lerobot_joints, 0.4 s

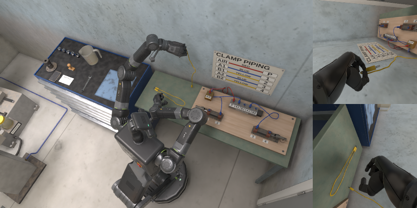R joints 115 -1 -101 120 39 -75 39, 396 148 121, 78 -13 -62, 17 99 0, 11, tips 18 28 106, 17 66 108, 7 44 74, -10 40 66, -21 39 60. L joints 131 22 -71 54 104 -75 -64, 596 97 506, 77 0 -64, 0 100 0, 0, tips 18 -39 106, 19 -52 109, 6 -45 62, -10 -43 56, -22 -42 50. Torso joints 234. Base. Camera -91 -534 1594, 25 42 -87, 66 -73 -16
{"right_j1.pos": 115.0, "right_j2.pos": -1.3, "right_j3.pos": -100.8, "right_j4.pos": 119.6, "right_j5.pos": 38.6, "right_j6.pos": -75.0, "right_j7.pos": 38.8, "right_grip.pos": 12, "right_thumb_x.pos": 17.6, "right_thumb_y.pos": 28.5, "right_thumb_z.pos": 106.5, "right_index_x.pos": 17.3, "right_index_y.pos": 65.7, "right_index_z.pos": 108.1, "right_middle_x.pos": 6.6, "right_middle_y.pos": 43.6, "right_middle_z.pos": 74.1, "right_ring_x.pos": -9.6, "right_ring_y.pos": 39.9, "right_ring_z.pos": 66.1, "right_little_x.pos": -21.2, "right_little_y.pos": 38.7, "right_little_z.pos": 59.7, "left_j1.pos": 131.3, "left_j2.pos": 22.3, "left_j3.pos": -70.9, "left_j4.pos": 54.1, "left_j5.pos": 104.1, "left_j6.pos": -75.4, "left_j7.pos": -64.5, "left_grip.pos": 0, "left_thumb_x.pos": 17.7, "left_thumb_y.pos": -38.5, "left_thumb_z.pos": 105.7, "left_index_x.pos": 19.3, "left_index_y.pos": -51.8, "left_index_z.pos": 108.6, "left_middle_x.pos": 6.2, "left_middle_y.pos": -45.1, "left_middle_z.pos": 62.4, "left_ring_x.pos": -10.2, "left_ring_y.pos": -42.7, "left_ring_z.pos": 55.8, "left_little_x.pos": -21.8, "left_little_y.pos": -41.7, "left_little_z.pos": 50.4, "t1.pos": 234.0, "forward.pos": 0.0, "left.pos": 0.0, "turn_left.pos": 0.0}

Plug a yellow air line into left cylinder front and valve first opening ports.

{"right_j1.pos": 115.0, "right_j2.pos": -1.3, "right_j3.pos": -100.8, "right_j4.pos": 119.6, "right_j5.pos": 38.6, "right_j6.pos": -75.0, "right_j7.pos": 38.8, "right_grip.pos": 12, "right_thumb_x.pos": 17.5, "right_thumb_y.pos": 28.6, "right_thumb_z.pos": 106.4, "right_index_x.pos": 17.2, "right_index_y.pos": 66.3, "right_index_z.pos": 108.1, "right_middle_x.pos": 6.6, "right_middle_y.pos": 43.6, "right_middle_z.pos": 74.2, "right_ring_x.pos": -9.7, "right_ring_y.pos": 39.9, "right_ring_z.pos": 65.6, "right_little_x.pos": -20.7, "right_little_y.pos": 38.7, "right_little_z.pos": 59.1, "left_j1.pos": 131.3, "left_j2.pos": 22.3, "left_j3.pos": -70.9, "left_j4.pos": 54.1, "left_j5.pos": 104.1, "left_j6.pos": -75.4, "left_j7.pos": -64.5, "left_grip.pos": 0, "left_thumb_x.pos": 18.7, "left_thumb_y.pos": -49.3, "left_thumb_z.pos": 99.9, "left_index_x.pos": 21.2, "left_index_y.pos": -40.3, "left_index_z.pos": 100.7, "left_middle_x.pos": 6.2, "left_middle_y.pos": -44.3, "left_middle_z.pos": 63.1, "left_ring_x.pos": -10.4, "left_ring_y.pos": -42.9, "left_ring_z.pos": 55.5, "left_little_x.pos": -21.1, "left_little_y.pos": -41.0, "left_little_z.pos": 51.1, "t1.pos": 234.0, "forward.pos": 0.0, "left.pos": 0.0, "turn_left.pos": 0.0}
